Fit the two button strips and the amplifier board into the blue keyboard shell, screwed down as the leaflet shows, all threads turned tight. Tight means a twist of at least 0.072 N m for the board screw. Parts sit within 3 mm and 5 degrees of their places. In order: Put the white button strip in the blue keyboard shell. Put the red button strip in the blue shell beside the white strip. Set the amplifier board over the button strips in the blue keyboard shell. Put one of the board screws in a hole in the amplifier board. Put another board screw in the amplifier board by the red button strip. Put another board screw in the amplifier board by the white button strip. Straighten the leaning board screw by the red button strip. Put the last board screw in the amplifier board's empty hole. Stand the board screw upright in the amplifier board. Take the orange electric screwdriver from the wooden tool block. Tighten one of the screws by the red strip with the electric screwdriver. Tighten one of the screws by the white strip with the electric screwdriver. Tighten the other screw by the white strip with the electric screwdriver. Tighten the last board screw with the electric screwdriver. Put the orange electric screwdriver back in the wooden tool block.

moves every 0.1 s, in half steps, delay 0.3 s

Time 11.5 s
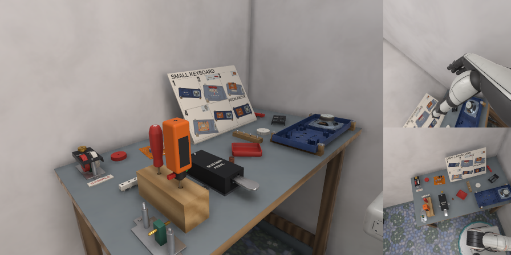C520 R667486445416515552552495585136t521485675i530648677m506649678r482650673l460647646e609474348

hold
Ri499500500m500497500
Ri497500500m500473498r500485502l500497502
Ri494500500m501438479r501441491l502469509
Ri493500499m502424446r502417458l509424494
Rm503446440r503431425l510414454
Rm502478458r502469435l506446436
Rl501487452
Rm500498491r501500492l499502479
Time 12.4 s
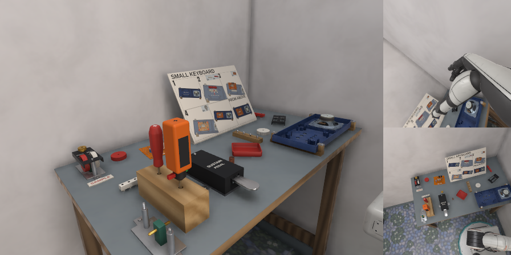C520 R667486445416515552552495585103t521484675i523645677m507573639r484572646l466587649e609474348

Ri500501500m500500493r501500497l501502491
R493502509502496500500t500506501i500496500m500500495
R481508525508488501500t500511501i500490500
R466514541512478500500t500513501i500488500
R450520556512472500500t500504501i499500500
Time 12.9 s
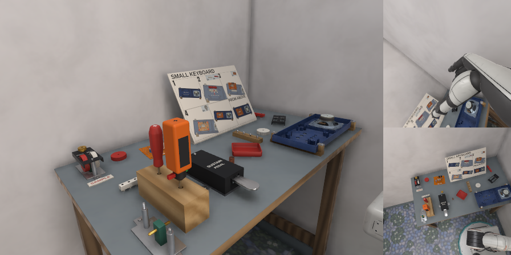C520 R667486445416515552552495585097t521484675i522643678m509562606r486557595l469555586e610474347

R435524564510468497500t500512501i500491501m500500498r500501498l500500499
R425528566509468495500t500503500i500497500m501500500r499500500l500499500
R418530561507468491500i500498499m500500501r500500501l500500501
R411532556504468489500t500498499i500502499m500500501r500500501l500500501
R406532550504468487500t500513501i500487501m500500497r500501498l501501498
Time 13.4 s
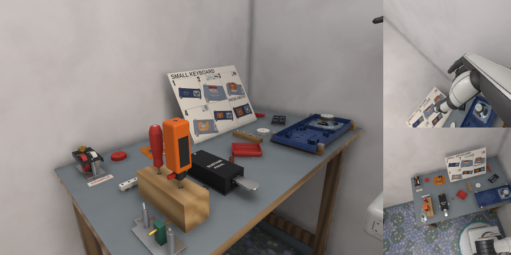C520 R654491457406512531529485595073t522501678i522629679m509562605r486557593l470556584e632465344

R405532544504470485500t500501500i499500500m500500499r499500500l501500500
R404532536506472483500t500499500i500503500m500500501r500500501
R399534531506470483500i500508499
R399534525506470483500m500500501
R398534519508470483500
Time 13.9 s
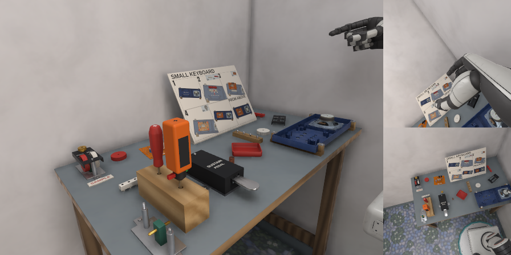C520 R629500470403523500495479598066t522506677i521625679m509562604r486557593l470556584e649461355

R399534513510472484500
R398534509510472484500
R395534503512470482500
R397534499513470482500
R400536493514472484500
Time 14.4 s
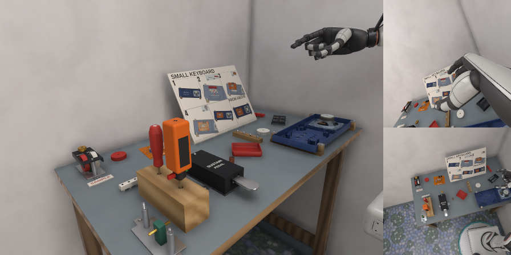C520 R601510474411538474463476590072t522503677i521630678m509562606r486557594l470555585e655460371

R399536489514472486500
R399536485514472486500
R400536482516472485500
R401536476516472487500
R403536472518472487500
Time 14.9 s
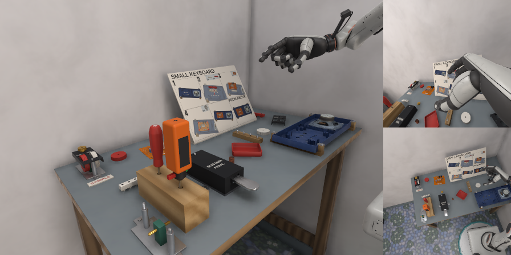C520 R574521471430555455435475571072t522503677i521630678m509562606r486557594l470555585e651463385

R402536468518472487500
R404538466521472489500
R405538461521472491500
R409534459521472491500
R408534455521472491500
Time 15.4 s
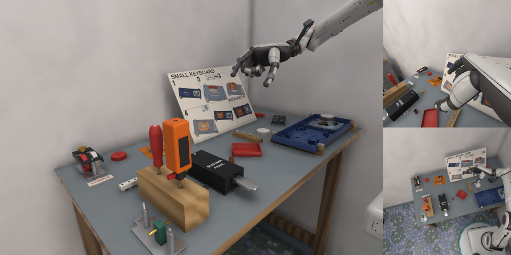C520 R548533464452571448414476546072t522503677i521630678m509562606r486557594l470555585e641467396

R408536453523472493500
R410536449523472495500
R411534446523474495500
R415532444524474496500
R414532440526472496500
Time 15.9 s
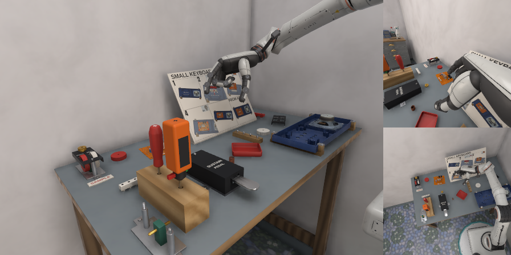C520 R524544453474584453404478515072t522503677i521630678m509562606r486557594l470555585e627473401

R416532438526474498500
R418532435524474500500
R421530433524474500500
R421530429524474500500
R422528427525474502500
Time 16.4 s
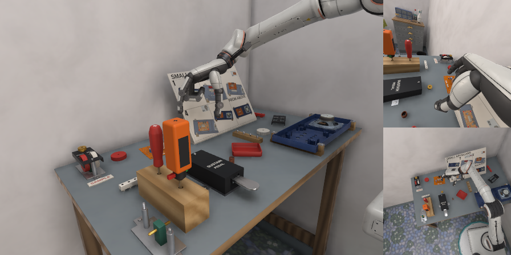C520 R501554437489594468403483485072t522503677i521630678m509562606r486557594l470555585e612479400

R424528424525474504500
R430524423525476506500
R431524417525474506500
R435524417525476506500
R437526414525476508500
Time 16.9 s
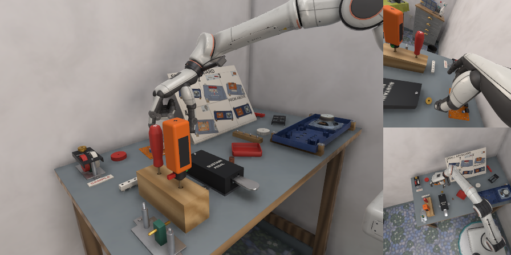C520 R479563419495599488410490458072t522503677i521630678m509562606r486557594l470555585e598487394

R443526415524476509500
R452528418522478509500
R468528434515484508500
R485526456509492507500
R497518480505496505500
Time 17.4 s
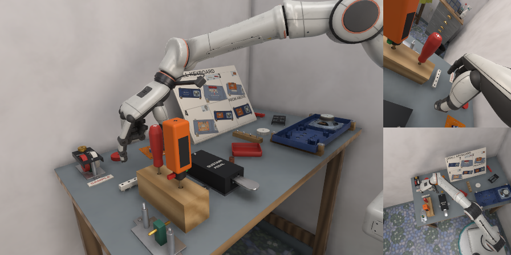C520 R462571397490599510422498437072t522503677i521630678m509562606r486557594l470555585e587494384

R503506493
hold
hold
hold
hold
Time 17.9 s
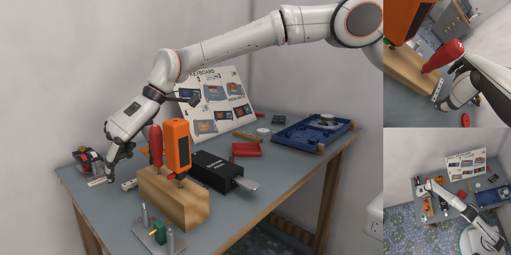C520 R458577389486598516427500432072t522503677i521631678m509562606r486557594l470555585e586494381

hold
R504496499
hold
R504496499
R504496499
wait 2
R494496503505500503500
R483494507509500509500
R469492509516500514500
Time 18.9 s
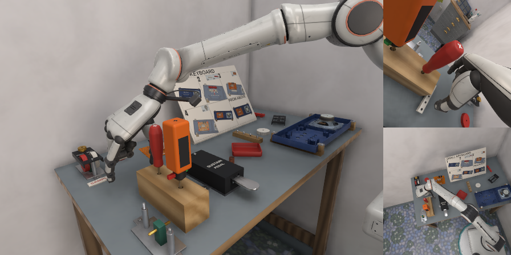C520 R458576389486598515427500432072t522503677i521631678m509562606r486557594l470555585e587493381

R457492510521498519500
R451494513524498523500
R450496516526500524500
R449500514526500526500
R453504513524498525500
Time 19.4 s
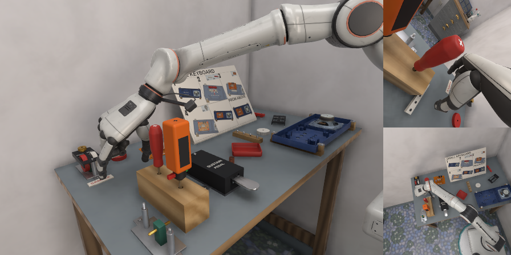C520 R449575392475593527427501432072t522503677i521631678m509562606r486557594l470555585e585494379

R464506513521498519500
R473502508515498516500
R486500502510500511500
hold
R502496500
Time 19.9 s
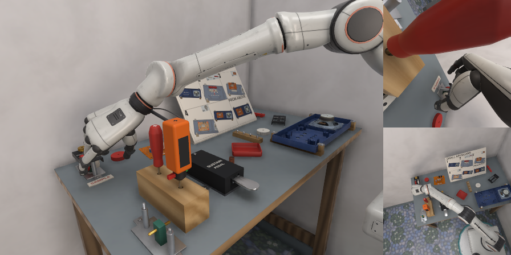C520 R436575397458579545427501431072t522503677i521631678m509562606r486557594l470555585e583497377

R502496502
hold
hold
R502500500
R502512500
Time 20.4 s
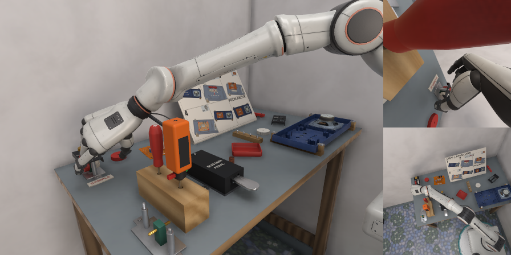C520 R434575397456576547427500432072t522503677i521631678m509562606r486557594l470555585e583497376

R504526497500502500500
R504534497
R504530497
R504526499
R502522500
R502512500
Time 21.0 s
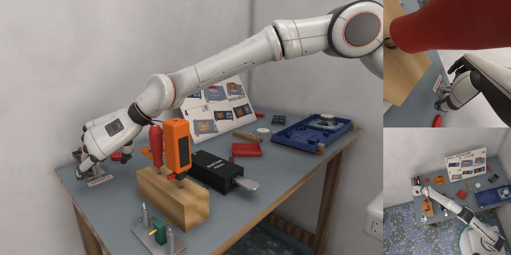C520 R434581397457577548426500432072t522503677i521631678m509562606r486557594l470555585e581499376

hold
hold
hold
hold
R506476501498500498500
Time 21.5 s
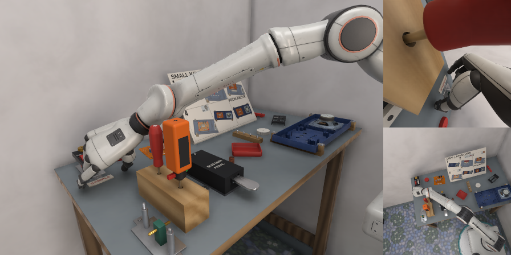C520 R434586397457576548426500432072t522503677i521631678m509562606r486557594l470555585e580500376

R512458500493500497500
R522456501486502490500
R534472499479502481500
R540478500474502477500
R545480501472504478500
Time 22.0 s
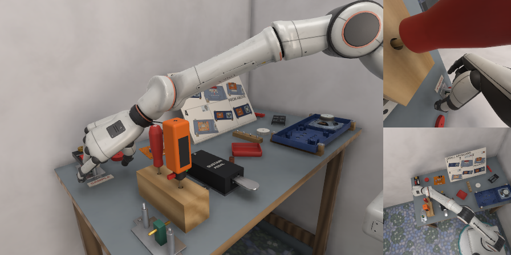C520 R437580397459580544426500432072t522503677i521631678m509562606r486557594l470555585e582498377

R545482501472504476500
R544484500472504476500
R545488501472504476500
R545490501472502476500
R545492501472502476500
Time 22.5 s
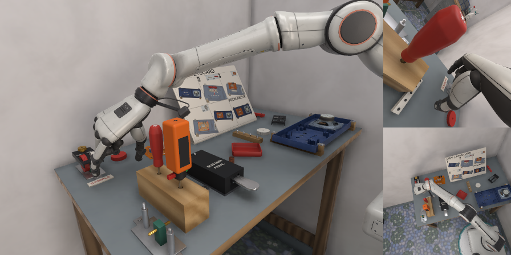C520 R449576396478595523424499435072t522503677i521631678m509562606r486557594l470555585e583498382

R544496500472504476500
R544498500472504476500
R544500500472502476500
R543502502472502476500
R538502500475502479500
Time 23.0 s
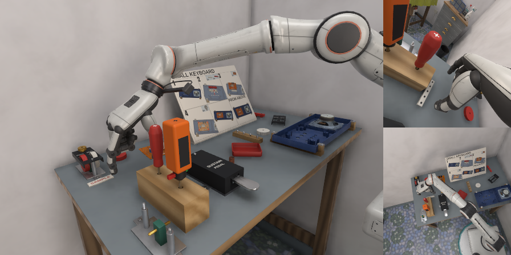C520 R461574395499600499423499437072t522503677i521631678m509562606r486557594l470555585e582503388

R530502500482502485500
R522500499488502488500
R514498498493500493500
hold
hold
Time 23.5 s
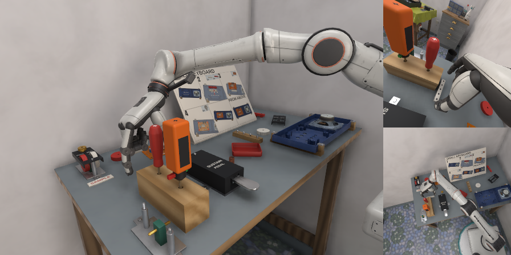C520 R470575394515597481421499438072t522503677i521631678m509562606r486557594l470555585e580509393

R502498500
hold
hold
R504514499
R504528499
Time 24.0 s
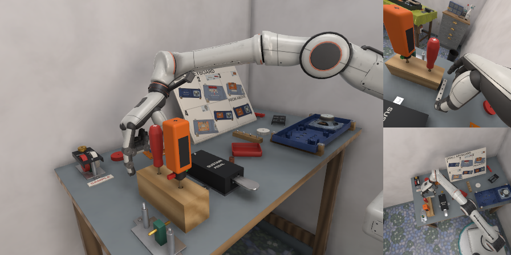C520 R470575394516597479422500438072t522503677i521631678m509562606r486557594l470555585e579511394

R504536499
R502532500
R504528499
R504522499
R504512499
